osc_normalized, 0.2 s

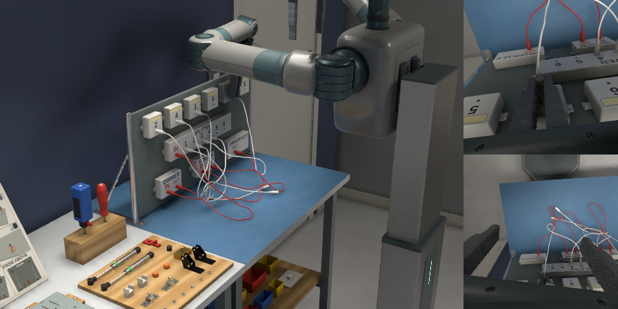R 342 -107 1467, 1 0 -100, 18 98 0, 128. L 627 -99 1207, 20 1 -98, -3 100 0, 11. Base. Camera -655 1761 1909, 53 -76 -38, -82 -57 -1

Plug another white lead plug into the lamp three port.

[0.000, 0.000, 0.000, 0.000, 0.000, 0.000, -1.00, -0.007, 0.001, 0.001, 0.003, 0.004, 0.001, 0.60, -0.002, 0.000, 0.000]
